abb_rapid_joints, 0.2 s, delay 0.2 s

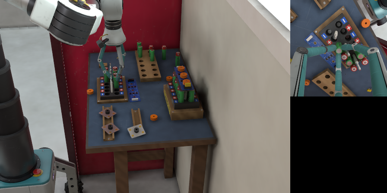R joints 69 33 -99 116 64 -80 -25, 452 -43 68, 0 0 -100, -38 93 0, 14, tips 0 -13 199, 12 7 199, -12 6 199. Torso joints 455. Camera 410 -1320 804, 10 83 -55, 99 -12 -1
MoveAbsJ [68.7,32.8,-98.9,116.1,64.3,-80.1,-25.1], vmax, fine, tool0;
g_MoveTo 14.3;
Set_thumb [0.0,-13.0,198.9];
Set_index [12.3,7.0,199.0];
Set_middle [-11.8,6.5,199.3];
Set_torso [454.9];

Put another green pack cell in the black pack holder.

g_MoveTo 18.8;
Set_thumb [0.0,-14.7,199.0];
Set_index [13.9,8.3,199.0];
Set_middle [-13.6,7.7,199.3];
